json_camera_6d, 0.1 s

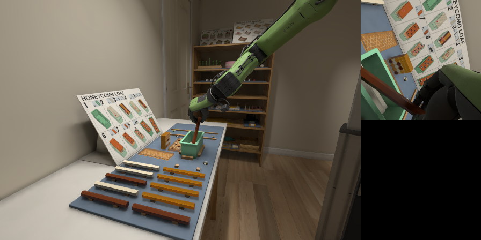R 82 0 749, 11 63 77, -97 -10 23, 10, tips 15 34 124, 24 59 125, 6 59 125, -10 42 56. Base. Camera 330, -1 -97 -25
{"arm": {"position": [0.082, 0.000, 0.749], "rotation": [-0.223, 0.772, -0.595, -0.968, -0.104, 0.228], "gripper": 0.010, "thumb": [0.015, 0.034, 0.124], "index": [0.024, 0.059, 0.125], "middle": [0.006, 0.059, 0.125], "ring": [-0.010, 0.042, 0.056]}, "base": [0.000, 0.000, 0.000]}

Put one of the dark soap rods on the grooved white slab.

{"arm": {"position": [0.083, 0.016, 0.756], "rotation": [-0.235, 0.734, -0.637, -0.967, -0.109, 0.231], "gripper": 0.000, "thumb": [0.016, 0.046, 0.121], "index": [0.023, 0.053, 0.123], "middle": [0.006, 0.052, 0.123], "ring": [-0.010, 0.042, 0.056]}, "base": [0.000, 0.000, 0.000]}
